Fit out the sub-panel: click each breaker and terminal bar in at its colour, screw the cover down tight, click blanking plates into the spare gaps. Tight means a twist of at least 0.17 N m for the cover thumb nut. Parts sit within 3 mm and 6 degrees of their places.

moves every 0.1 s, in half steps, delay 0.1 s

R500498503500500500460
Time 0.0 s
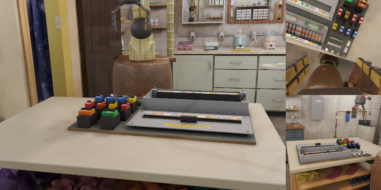C515 R484515600500600501401500487132e494407697

R495502497500500500460
R487510485500498500460
R476524462500494500500
R463538440500488500460
R452554420500476500460
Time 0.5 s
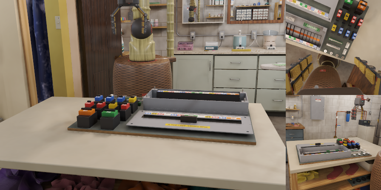C515 R480519593500600501401500483111e493408688

R445562408498462501460
R439566402497450500460
R438564401497446500460
R439566402497444500468
R441566401496444501500
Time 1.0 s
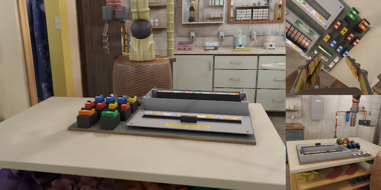C515 R466536569501600502416502446065e485419659

R440566399496444501500
R440566399497444503500
R441566401497444503500
R442568400496444501500
R446570404496448501500
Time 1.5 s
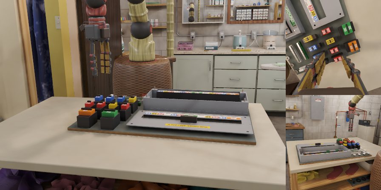C515 R451554543501600502450502413052e475438634

R448574413496456501500
R458572428496468501500
R471568449496482501500
R484554469497492503500
R494538487
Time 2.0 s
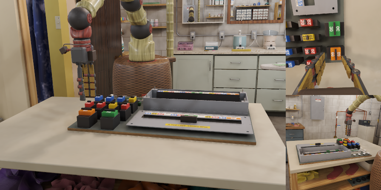C515 R441573527501600502472502404052e468459619

R499520496
hold
R501496502497500500500
hold
hold
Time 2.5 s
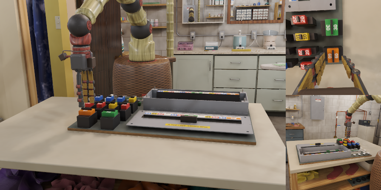C515 R440576526500600500473500404052e468461618

hold
hold
R503494503
R504492505
hold
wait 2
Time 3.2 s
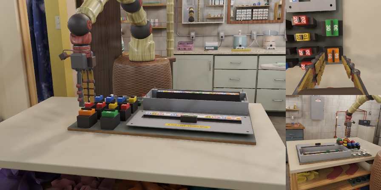C515 R441575526500600500473500404052e468460618

R503506503
R503516503
R504530502
R503536500500500500483
R504532502
R503522503500500500478
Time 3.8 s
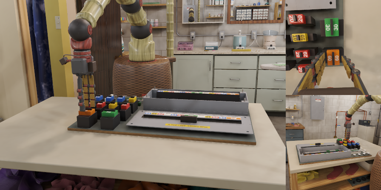C515 R441582526501600501473501404052e468464616

R503506503
R501500504
hold
hold
hold
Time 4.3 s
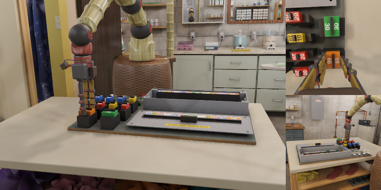C515 R441584526501600500473501404039e467465616

hold
hold
R503494503
R503480503
R503462503
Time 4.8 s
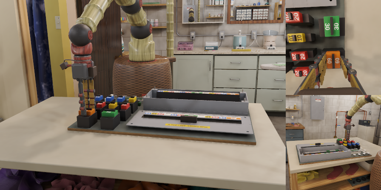C515 R441584526501600501473501404039e468465616

R508428504
R520408509
R555406516
R593422527
R620448535
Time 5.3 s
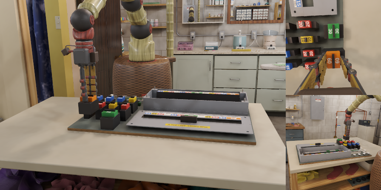C515 R448567528501600500473500404039e474451623

R630468538
R631486539
R631492539
R633494541
R634494539
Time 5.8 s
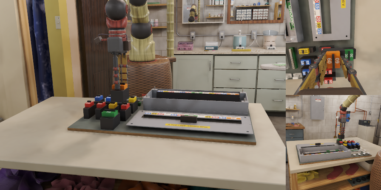C515 R480562537500600500473500404039e490440630

R634496539
R633496541
R631494539
R631496539
R630496538
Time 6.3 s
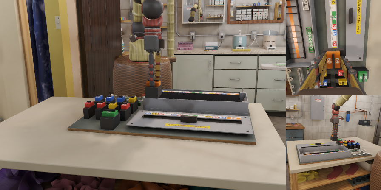C515 R513562546499600500473500404039e505436636

R629496539
R629494539
R630494540
R630494540
R629496539
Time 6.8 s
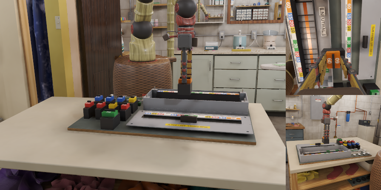C515 R546562555499600500473500404039e520435641

R627496537
R627496537
R624494537
R619494536
R601494531
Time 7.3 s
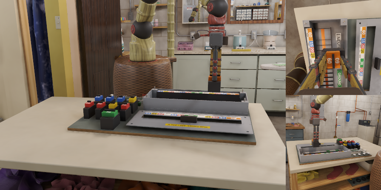C515 R578562564499600500473500404039e535438644

R581496526
R554500518
R533500512
R514500507
hold
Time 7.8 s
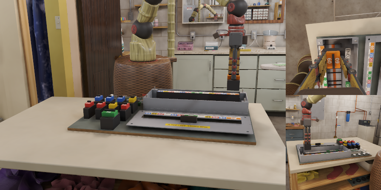C515 R595563569499600500473500404039e542441645

hold
hold
hold
hold
R496496501
R493496501
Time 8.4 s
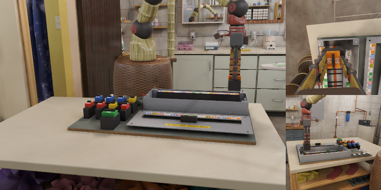C515 R595563569500600500473500404039e542441645

hold
hold
hold
R497506500
R496520498
R494536499
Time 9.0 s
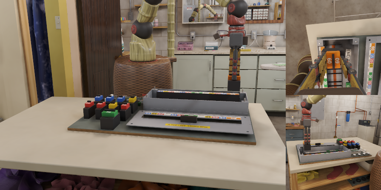C515 R595564569500600500473500404039e542442644

R496542501
R498544504
R498542504
R498532504
R497526503
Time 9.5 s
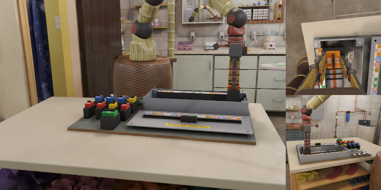C515 R594576569500600500473500404039e544447641

R497518503
R497518503502500499509
R497514503
R497514503
R497518503
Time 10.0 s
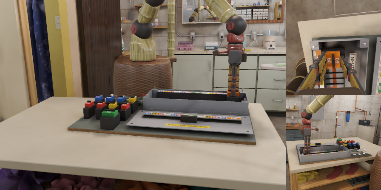C515 R594581569500600501473501404039e545449639

R497524503
R497526503
R495530504
hold
R495526504
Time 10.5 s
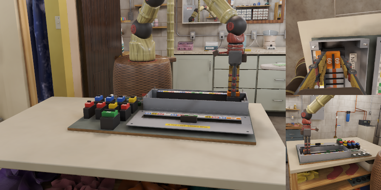C515 R594581569500600501473501404040e545451638

R497514503
R497502503
R498496504
R497492505
hold
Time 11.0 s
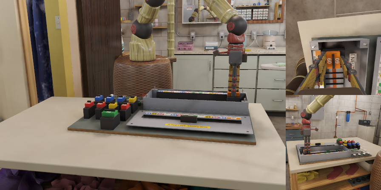C515 R594581568499600501473501404040e545450639

hold
R497492503
hold
hold
hold
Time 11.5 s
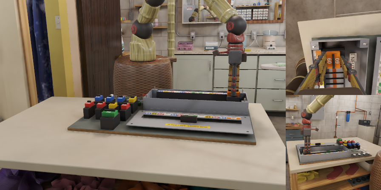C515 R594581569500600501473501404039e545449639

R497504503
R497514503
R497522503
R497532503
R495536504
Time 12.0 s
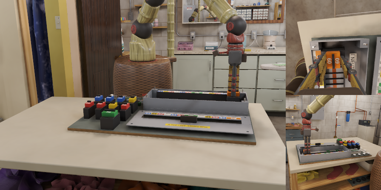C515 R594581569500600501473501404040e545451638

R495540504
hold
R497532505
R497518503500500500500
R497502503
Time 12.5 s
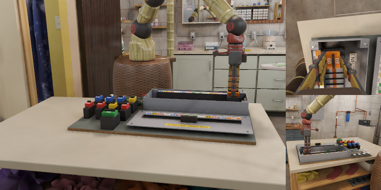C515 R594581569500600501473501404040e546451638

R497494503
R497490503
R497488503
hold
hold
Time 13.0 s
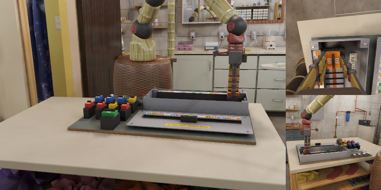C515 R594581569500600501473501404040e545450639

R495494504
hold
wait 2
R497494505500500500510
R497494505500500500509
hold
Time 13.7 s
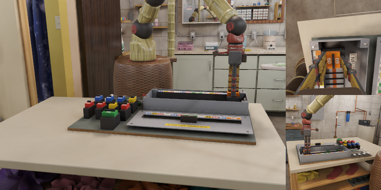C515 R594581569500600501473501404039e545449639

hold
hold
hold
R497492500
R497474500
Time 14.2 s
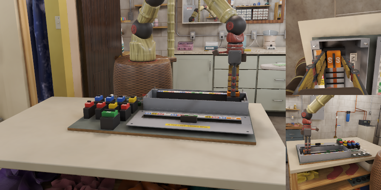C515 R594581569500600501473501404049e545449639

R487456500500500500503
R460450502
R424458503
R389474501
R368488501
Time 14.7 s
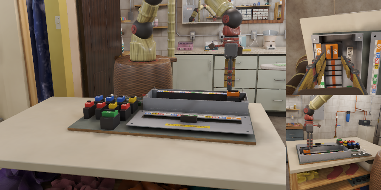C515 R585572569500600501473501404051e536441643

R361498501
R362500503
R364498502
R362498503
R362496503
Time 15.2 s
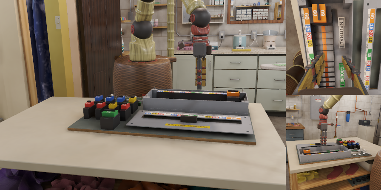C515 R551572569501600501473501404052e519434644

R361498501
R361498501
R359498503
R361496501
R361498501
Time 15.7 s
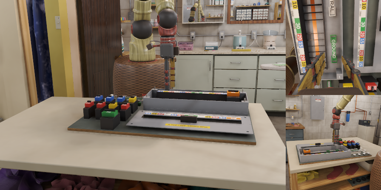C515 R520572569501600501473501404052e506431646

R361498501
R362498503
R366498502
R376498501498500504500
R396504500
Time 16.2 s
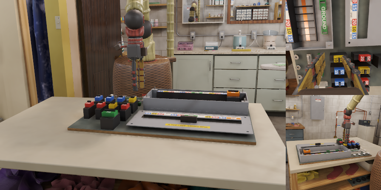C515 R483572570501600501473501404052e488431646

R422508503
R452516501
R477516501
R493510501
hold
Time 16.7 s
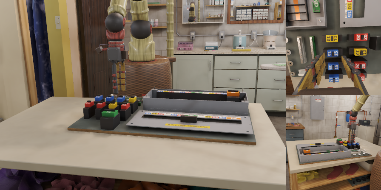C515 R468575570500600501473501404052e483433644

hold
R503496503
hold
hold
hold
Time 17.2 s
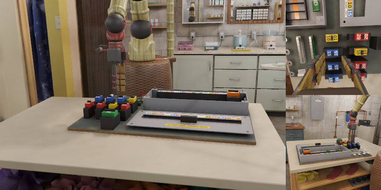C515 R468575570500600500473500404052e483433644

R504498502
hold
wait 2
R503506503
R503516503
R504528505
